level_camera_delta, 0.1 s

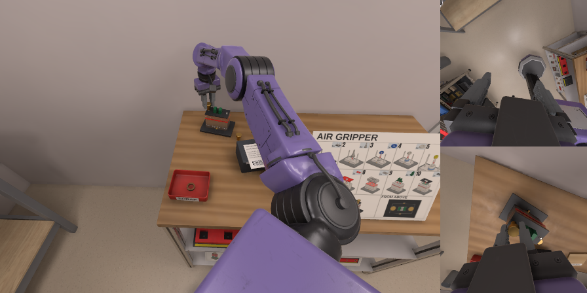R -51 536 701, 0 100 0, 89 0 46, 25. L -544 160 -180, 0 100 0, 64 0 77, 94. Base. Head -50 49. Camera 670, 0 76 65, 100 0 0

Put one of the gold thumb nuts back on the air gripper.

R500500500500584500491 L500500500 B500500500 E501500
